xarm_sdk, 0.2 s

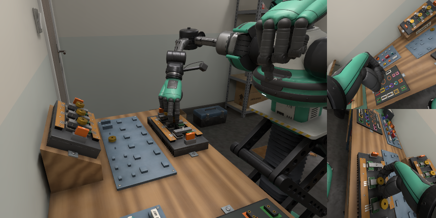R 427 -128 69, 0 -1 -100, 56 83 -1, 20, tips 9 31 123, 25 65 125, 5 67 126, -10 42 56, -22 42 51. L 431 243 306, 0 0 -100, -100 1 0, 0, tips 21 -44 81, 17 -48 125, 6 -43 74, -10 -40 66, -22 -38 60. Base. Camera 736 500 387, -36 -85 -38, -92 39 0
right.set_servo_cartesian([427.1, -128.5, 68.7, -179.2, 0.3, 145.7])
right.set_gripper_position(174)
right.move_thumb(9.0, 31.2, 122.9)
right.move_index(24.8, 65.2, 125.4)
right.move_middle(4.8, 66.6, 125.5)
right.move_ring(-10.0, 41.6, 56.1)
right.move_little(-21.9, 41.5, 51.2)
left.set_servo_cartesian([430.9, 243.2, 305.6, -179.8, 0.0, -90.8])
left.set_gripper_position(0)
left.move_thumb(20.8, -43.7, 80.6)
left.move_index(17.2, -47.9, 124.6)
left.move_middle(6.1, -43.3, 74.1)
left.move_ring(-9.9, -40.0, 66.5)
left.move_little(-22.4, -38.4, 60.0)
base.move(0.0, 0.0, 0.0)

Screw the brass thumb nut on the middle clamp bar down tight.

right.set_servo_cartesian([427.6, -129.3, 68.4, -179.1, 0.3, 145.5])
right.set_gripper_position(201)
right.move_thumb(9.4, 29.5, 123.0)
right.move_index(24.3, 66.2, 125.3)
right.move_middle(4.8, 68.6, 125.5)
right.move_ring(-10.1, 41.4, 56.2)
right.move_little(-21.4, 41.4, 51.4)
left.set_servo_cartesian([431.1, 242.8, 305.6, -179.8, 0.0, -90.8])
left.move_thumb(21.2, -43.8, 80.5)
left.move_index(17.0, -48.0, 124.7)
left.move_middle(6.1, -43.3, 74.0)
left.move_ring(-9.9, -40.0, 66.4)
left.move_little(-22.4, -38.4, 59.9)
base.move(0.0, 0.1, 0.0)
